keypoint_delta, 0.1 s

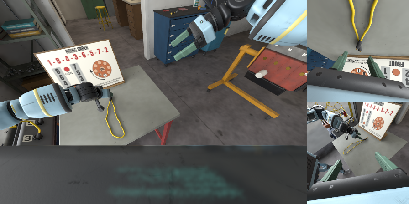R 88 186 404, -77 64 0, 1 0 100, 100. L -304 490 440, -6 78 63, -99 1 -10, 60. Base. Head 0 52. Camera 1418, 0 79 62, 100 0 0

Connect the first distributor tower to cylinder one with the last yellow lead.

R500500500 L499499506501499502501499500
